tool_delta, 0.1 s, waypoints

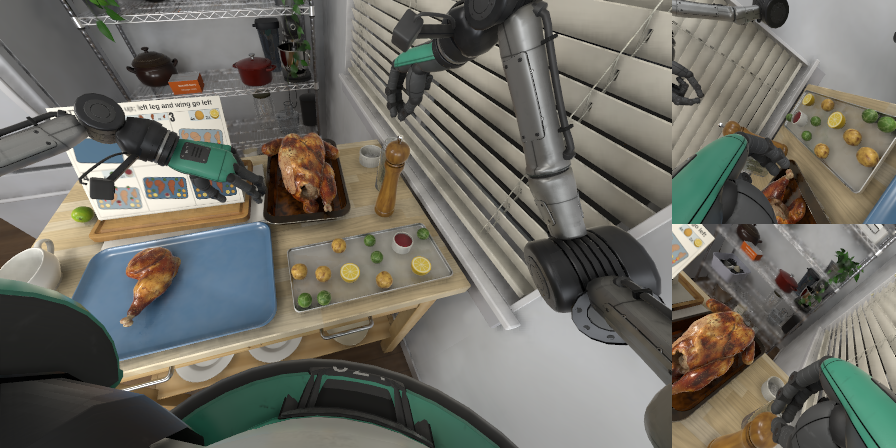R 125 217 452, 1 99 13, -37 -12 92, 1, tips 16 42 121, 23 58 124, 6 58 123, -10 41 65, -21 39 58. L -200 342 352, 16 96 24, -99 15 6, 68, tips 15 -5 124, 23 -88 126, 6 -88 125, -10 -40 66, -22 -39 60. Base. Head 9 50. Camera 572, 0 77 63, 100 0 0

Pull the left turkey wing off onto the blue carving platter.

R590601577492529523512t500490503i500503501m500503502r500500502l500500501 L435432506521503454501t500500500i500499500m500500500r500500499l500500500 B500500500 E499500
